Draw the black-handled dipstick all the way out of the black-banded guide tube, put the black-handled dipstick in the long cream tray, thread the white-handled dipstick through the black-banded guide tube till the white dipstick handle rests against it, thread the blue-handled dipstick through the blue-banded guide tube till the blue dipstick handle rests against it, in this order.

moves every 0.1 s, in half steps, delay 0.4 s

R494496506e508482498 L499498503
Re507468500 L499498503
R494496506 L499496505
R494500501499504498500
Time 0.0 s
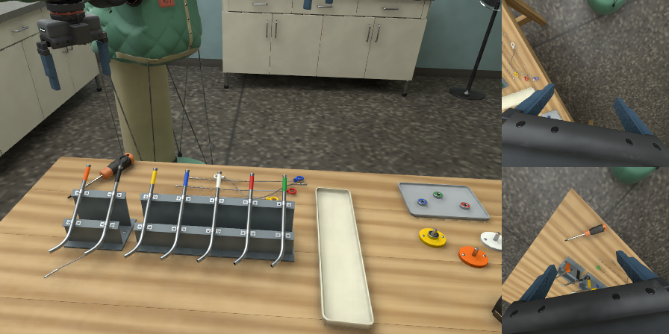C533 R410576450500600500562500578110e295532505 L548549533500600500562500579110e569512658

R492502498499506498500
R488504495500508500500
R487506494500510500500e507520491
R486506492501512497500e508528490
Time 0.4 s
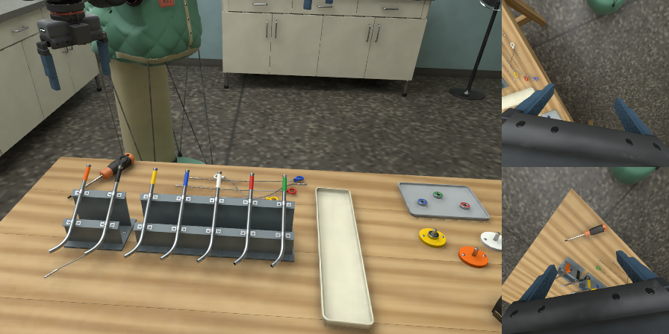C533 R410576450500600500563500578110e295528506 L548549534500600500562500579110e569512658

R488508491501512497500e502538492
R487510489500514500500e507542489
R487514487500516500500e508554486
R489516486501518497500e510562485
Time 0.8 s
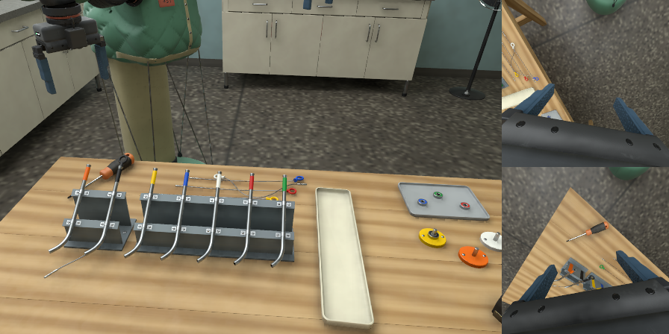C533 R408578447501600501568499573110e295529506 L548549533500600500562500578110e569513658

R491514485501518497500e511566484
R494520485502520499500e516580479
R497520483502520499500e519586477
R500520484502520499500e522582478
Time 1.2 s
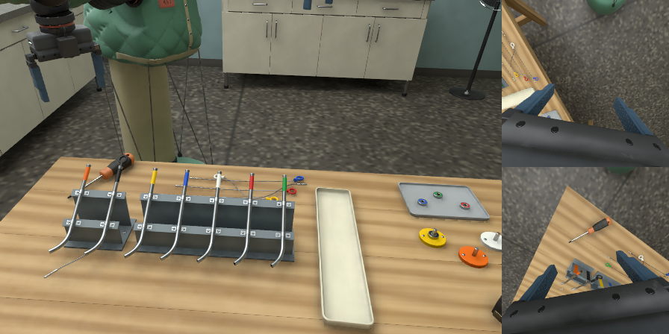C533 R406581443503600501578497563110e294533506 L548549533500600500562500578110e569513658

R502524485502522499500
R507522484502522499500e526582477
R509522483502522499500e532576479 Le494504482
R511520484502520499500e533570478
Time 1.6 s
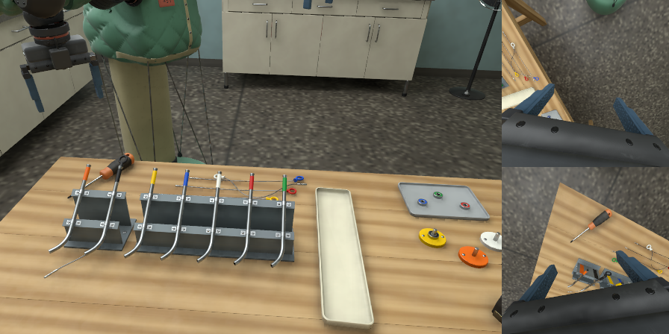C533 R406586439504600503585496552110e296541504 L547549533500600500562500578110e569512658

R519518484500520500500e539564475
R523520484501520502500e543558474
R526516485501520502500e546552475
R527514486501520502500e547548477
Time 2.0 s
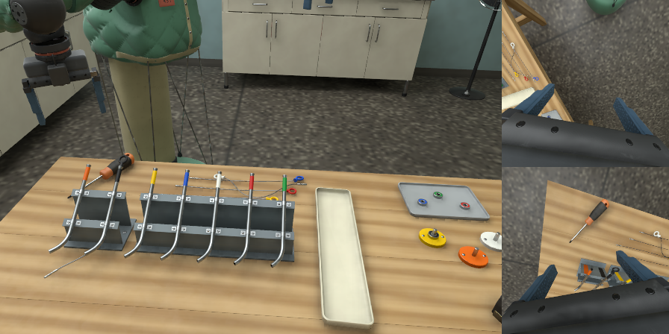C533 R408591435505600504592494538110e299550501 L548549533500600500562500578110e569512658

R528514488499520503500e547540477
R529512490498518501500e547534477
R532504488498516501500e549534478
R533502489499514503500e551526477
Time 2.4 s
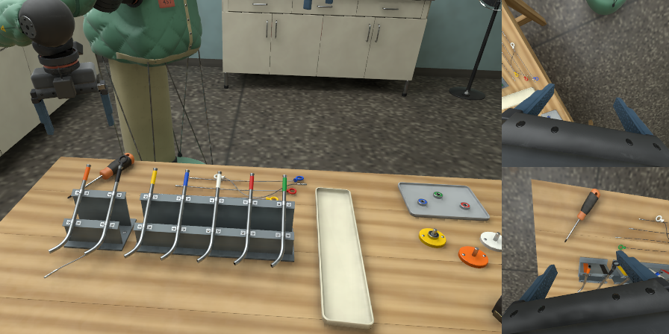C533 R413596431504600504597495523110e305558497 L548549533500600500562500579110e569512658

R533504492499514503500e548520479
R533500492498514501500e549524480
R531496493497512502500e547518481
R526496494497510502500e545516482
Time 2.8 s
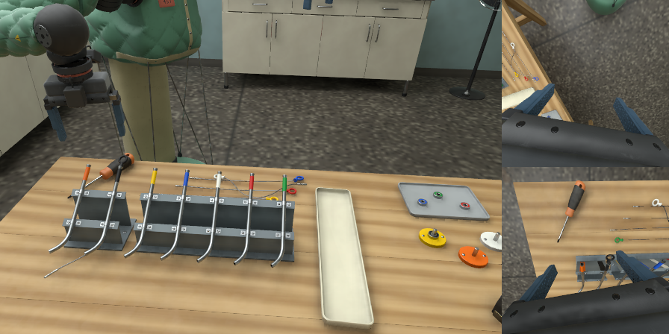C533 R420598428503600504599496511110e313562494 L548549533500600500562500579110e569512658

R525494495497510502500e545514482
R524494497498510501500e544512483
R522494498498508501500e536506486
R517494497498506501500e534506487
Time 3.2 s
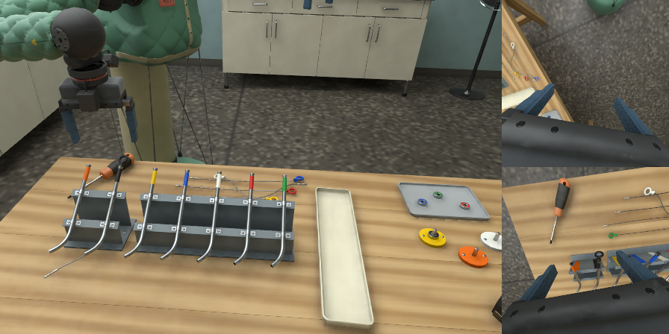C533 R427599425502600502600498502110e319564491 L548549533500600500562500578110e569512658

R512490497498506501500e531506489
R510492501498504501500
R508494502498502501500
hold
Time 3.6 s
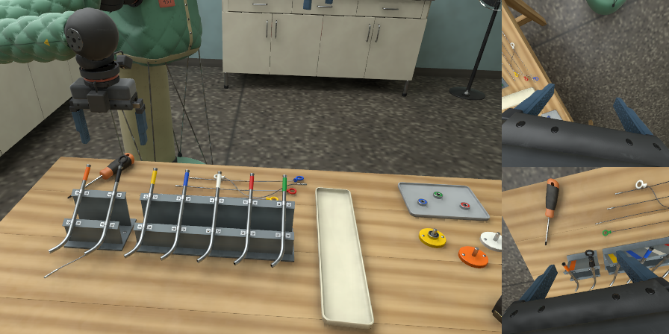C533 R432598424501600501600499496110e324564489 L548549533500600500562500579110e569513658

hold
hold
hold
hold
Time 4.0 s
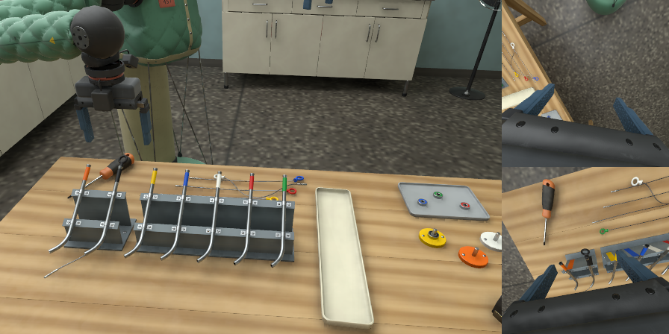C533 R433598424500600500600500494110e326564488 L548549533500600500562500578110e569512658

R499494505
R499492505
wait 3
R500502504500500500460
R500510504500500500460
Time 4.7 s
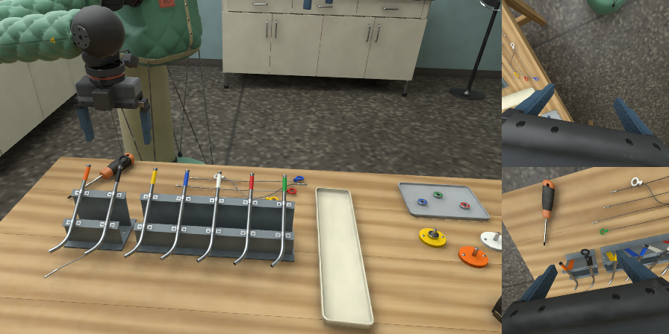C533 R433597424500600500600500494110e326563488 L548549533500600500562500578110e569512658

R498522504500500500460
R498530504500500500460
R500534504
R500536504
R499530503
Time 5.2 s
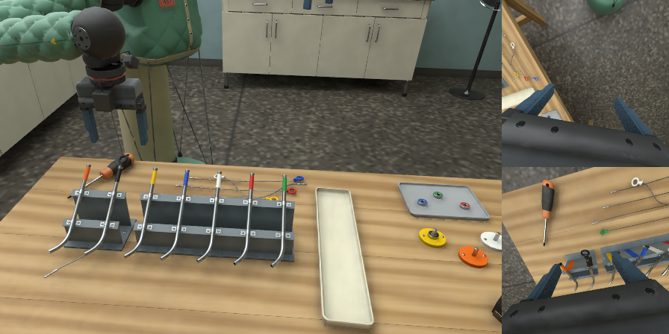C533 R433599424500600500600500494072e325564488 L548549533500600500562500578110e569512658

R499524503
R499514503
R499508503
R499500503
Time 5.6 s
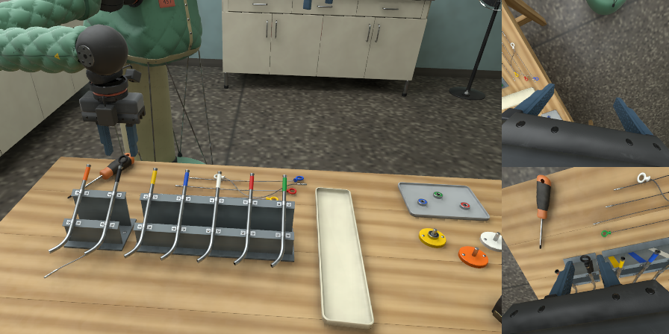C533 R433609424500600501600500494043e324566489 L548549533500600500562500578110e569512658

hold
hold
R499496503500502500460
R499496503500502500460
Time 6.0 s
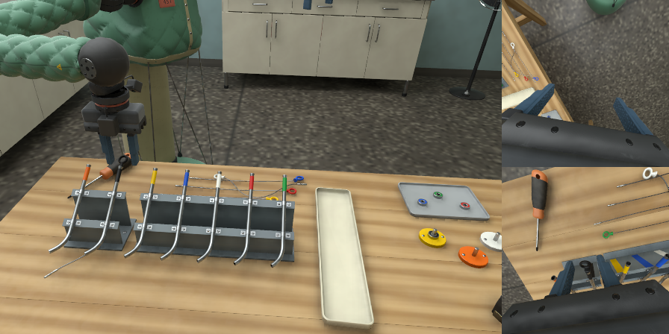C533 R433612424500600501600500494043e324566489 L548549533500600500562500578110e569512658

R499496503500500500460
R499494503497500499464
hold
R499496503500500500500
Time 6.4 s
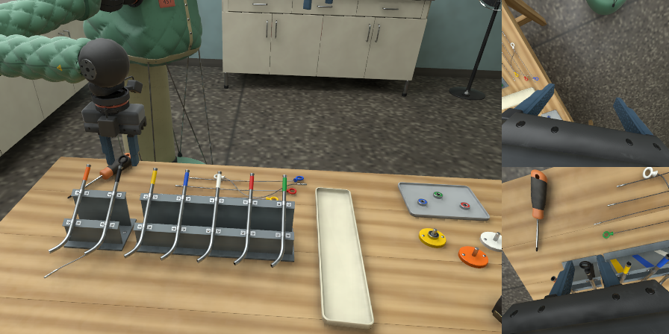C533 R433612424500600501600500493037e324566489 L548549533500600500562500578110e569512658

hold
hold
hold
hold
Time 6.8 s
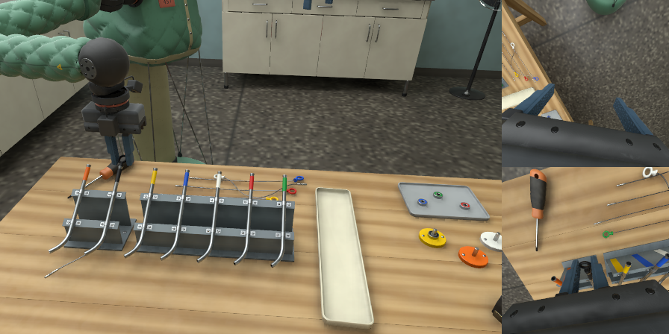C533 R433611424500600500600500493021e324566489 L548549533500600500562500578110e569512658

hold
R500494507
R501492509
R500490512497500499500
R499488514496500500500
R500484519496500500500
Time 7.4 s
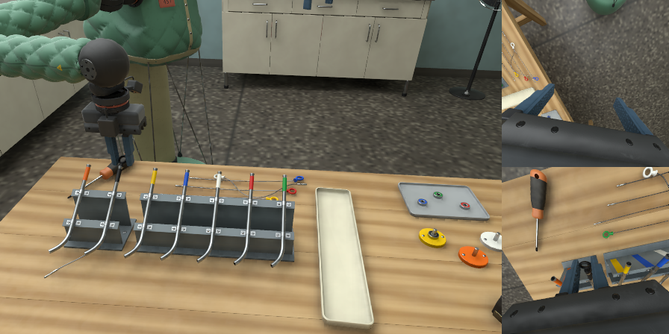C533 R433612424500600500600500493021e324566489 L548549533500600500562500578110e569512658

R500482523494500501500
R500480528493500500500
R501480530493500500500
R501480530493500500500
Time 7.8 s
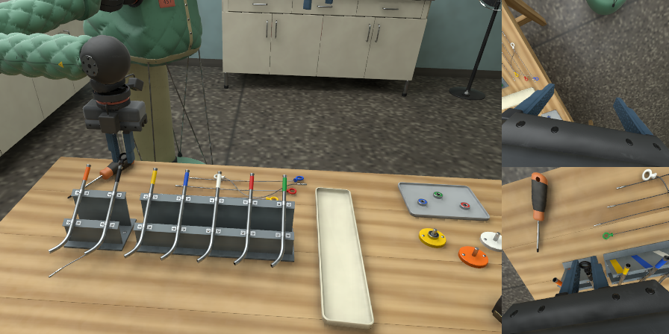C533 R433610426500600498600500493021e323565490 L548549533500600500562500578110e569512658

R502480531494500501500
R501478532494500501500
R500478531493500500500
R500478531493500500500
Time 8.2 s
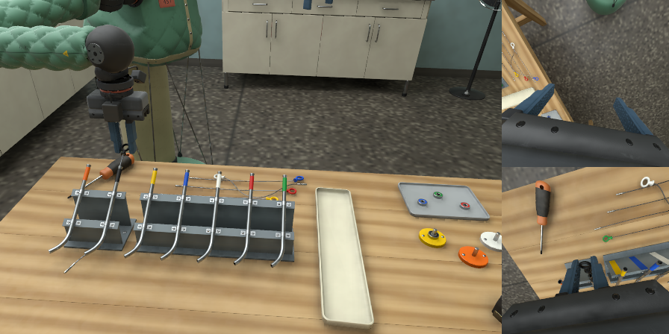C533 R434607432500600493600500493021e320564491 L548549533500600500562500579110e569512658

R501478530494500501500
R502478531494500501500
R501480530493500500500
R501480530493500500500
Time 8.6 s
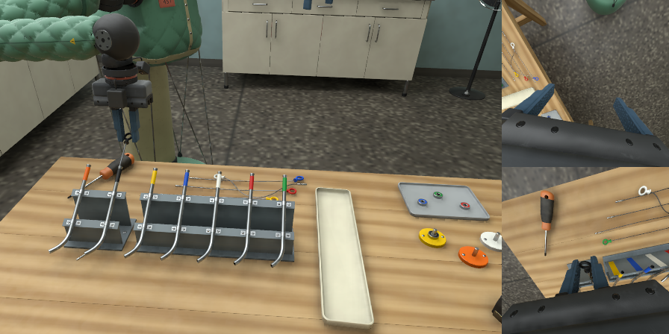C533 R434603438499599488600500493021e317562492 L548549533500600500562500578110e569512658

R501478532493500500500
R501476532491500501500
R501476532489500502500
R503476536485500502500
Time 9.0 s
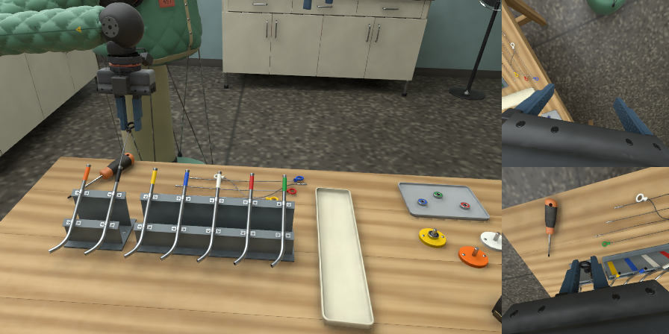C533 R435600444499598483600500493021e315561492 L548549533500600500562500578110e569512658

R501476537481500500500
R501472541477500500500
R501468541473500502500
R501466541469500502500
